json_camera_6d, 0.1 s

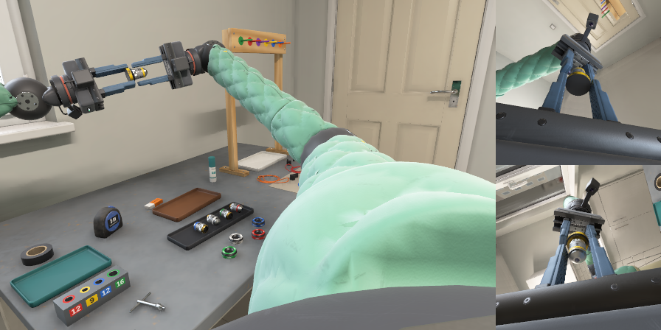R -266 -225 748, -82 36 -46, 23 92 31, 33. L -294 -214 732, 82 -36 45, -43 -90 6, 34. Camera 408, -3 -95 -31
{"right": {"position": [-0.266, -0.225, 0.748], "rotation": [-0.532, -0.146, 0.834, 0.230, 0.923, 0.308], "gripper": 0.033}, "left": {"position": [-0.294, -0.214, 0.732], "rotation": [-0.389, 0.240, 0.890, -0.429, -0.902, 0.056], "gripper": 0.034}}

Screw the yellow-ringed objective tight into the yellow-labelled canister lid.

{"right": {"position": [-0.267, -0.224, 0.749], "rotation": [-0.578, -0.520, 0.629, -0.019, 0.779, 0.627], "gripper": 0.033}, "left": {"position": [-0.295, -0.213, 0.733], "rotation": [-0.152, 0.624, 0.767, -0.562, -0.693, 0.452], "gripper": 0.000}}
